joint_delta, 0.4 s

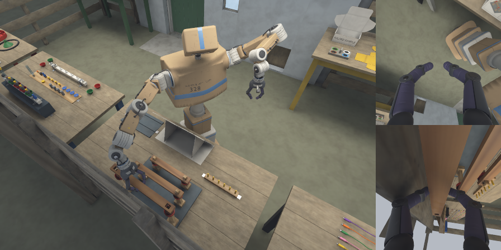R joints 110 44 -140 22 -56 55 -35, 531 -599 1154, 45 15 -88, -50 86 -11, 33, tips 0 -24 145, 0 25 145. L joints 144 36 -117 126 -73 37 -127, 308 261 1204, 2 4 -100, -53 -85 -5, 20, tips 0 19 146, 0 -18 147. Torso joints 621. Base. Camera 1036 -520 2200, -57 23 -79, 43 90 -4

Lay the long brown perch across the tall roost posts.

R491503505499508498503486t500531486i500453472 L499498500498500500500501t500500500i500500500 B500500500
